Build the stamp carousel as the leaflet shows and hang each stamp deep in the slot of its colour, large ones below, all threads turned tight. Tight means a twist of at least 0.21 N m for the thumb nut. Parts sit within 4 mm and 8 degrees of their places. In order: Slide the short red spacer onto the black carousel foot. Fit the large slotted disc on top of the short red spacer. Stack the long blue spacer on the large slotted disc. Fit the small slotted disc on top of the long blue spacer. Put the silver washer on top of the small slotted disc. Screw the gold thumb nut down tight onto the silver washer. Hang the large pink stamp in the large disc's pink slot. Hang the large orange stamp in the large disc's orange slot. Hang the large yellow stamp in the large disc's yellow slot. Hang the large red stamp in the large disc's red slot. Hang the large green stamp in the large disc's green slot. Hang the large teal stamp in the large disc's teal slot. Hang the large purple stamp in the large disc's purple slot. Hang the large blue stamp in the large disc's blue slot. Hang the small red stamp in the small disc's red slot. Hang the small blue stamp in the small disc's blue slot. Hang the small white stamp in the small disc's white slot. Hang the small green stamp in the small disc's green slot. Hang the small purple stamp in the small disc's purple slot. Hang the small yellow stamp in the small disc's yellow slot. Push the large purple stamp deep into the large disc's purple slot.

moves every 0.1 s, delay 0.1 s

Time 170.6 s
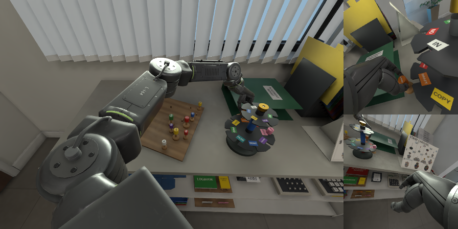C545 R618589233478596515556500583026t513513604i513566606m505537562r492534556l482533550e590553136 L582613371505597474402500480009t513476604i513446605m505463556r492466550l482466545e492558344 E549545

L499499499
hold
hold
L498499491e496493501
L498500483501500499500
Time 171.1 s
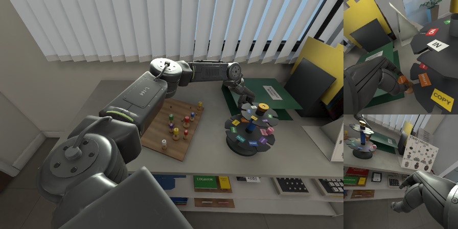C545 R618590233478596515556500583026t513513604i513566606m505537562r492534556l482533550e590554136 L582613370505597474402500480009t513476604i513446605m505463556r492466550l482466545e492558344 E549545

L497500477
L497500477
L497501482
L498502488
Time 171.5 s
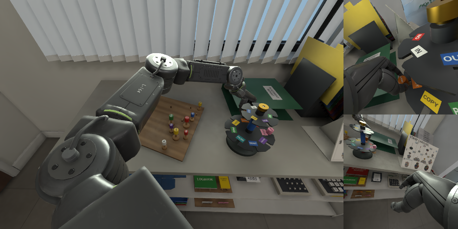C545 R618590233478596515556500583026t513513604i513566606m505537562r492534556l482533550e590554136 L582613364506597476402501480009t513476604i513446605m505463556r492466550l482466545e489555345 E549545

L499502493
L499502497
hold
hold
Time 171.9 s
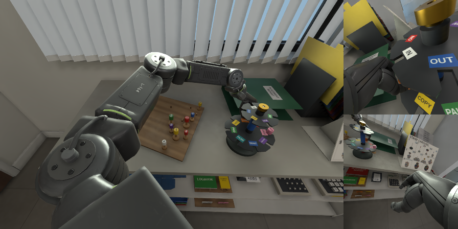C545 R618590233478596515556500583026t513513604i513566606m505537562r492534556l482533550e590554136 L582614362506597475402501480009t513476604i513446605m505463556r492466550l482466545e488554346 E549545

hold
hold
hold
L498500500
hold
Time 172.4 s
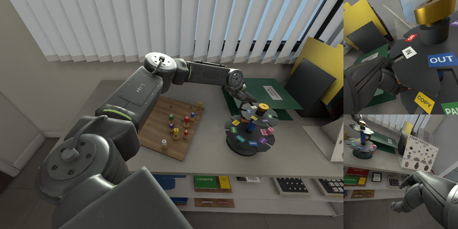C545 R618590233478596515556500583026t513513604i513566606m505537562r492534556l482533550e590554136 L582614362506597475402501480009t512476604i513446605m505463556r492466550l482466545e488554346 E549545

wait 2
Lt500497500i500503499
Lt500501500i500501500
L499498500i500499500
L498496501t500502500i500498500
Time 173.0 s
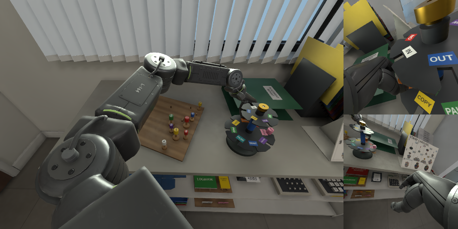C545 R618590233478596515556500583026t513513604i513566606m505537562r492534556l482533550e590554136 L582614362506597475402501480010t512477604i513446606m505463556r492466550l482466545e488554346 E549545

L497485506500497500500t500502500i500498500
L494474510500494500500t500503500i500497500
L479469510500492500500t500508500i500491500m500500502r500500502l500500501
L462471505500492500500t500508500i500491500m500499503r500500503l500501502
